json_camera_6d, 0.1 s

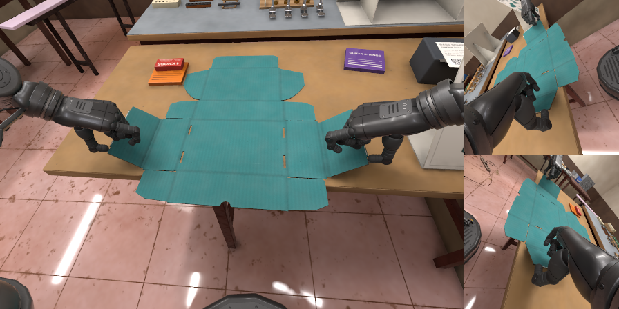R 236 5 439, 2 57 82, -94 -28 21, 29, tips 16 16 107, 16 78 107, 6 43 74, -10 40 66, -21 39 60. L -249 -15 503, 16 57 81, -98 21 4, 29, tips 16 -17 107, 16 -78 108, 6 -44 74, -10 -40 66, -22 -39 60. Base. Head 21 41. Camera 1203, -8 -59 -80
{"right": {"position": [0.236, 0.005, 0.439], "rotation": [-0.353, 0.773, -0.527, -0.936, -0.281, 0.214], "gripper": 0.029, "thumb": [0.016, 0.016, 0.107], "index": [0.016, 0.078, 0.107], "middle": [0.006, 0.043, 0.074], "ring": [-0.010, 0.040, 0.066], "little": [-0.021, 0.039, 0.060]}, "left": {"position": [-0.249, -0.015, 0.503], "rotation": [0.146, 0.795, -0.589, -0.977, 0.210, 0.043], "gripper": 0.029, "thumb": [0.016, -0.017, 0.107], "index": [0.016, -0.078, 0.108], "middle": [0.006, -0.044, 0.074], "ring": [-0.010, -0.040, 0.066], "little": [-0.022, -0.039, 0.060]}, "base": [0.000, 0.000, 0.000], "head": [0.368, 0.716]}

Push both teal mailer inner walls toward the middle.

{"right": {"position": [0.217, -0.001, 0.432], "rotation": [-0.354, 0.771, -0.530, -0.935, -0.285, 0.210], "gripper": 0.026, "thumb": [0.017, 0.018, 0.105], "index": [0.016, 0.078, 0.107], "middle": [0.006, 0.043, 0.074], "ring": [-0.010, 0.040, 0.066], "little": [-0.021, 0.039, 0.059]}, "left": {"position": [-0.233, -0.019, 0.492], "rotation": [0.146, 0.792, -0.593, -0.975, 0.216, 0.047], "gripper": 0.026, "thumb": [0.017, -0.019, 0.105], "index": [0.016, -0.079, 0.109], "middle": [0.006, -0.044, 0.074], "ring": [-0.010, -0.040, 0.067], "little": [-0.021, -0.038, 0.061]}, "base": [0.000, 0.000, 0.000], "head": [0.365, 0.717]}
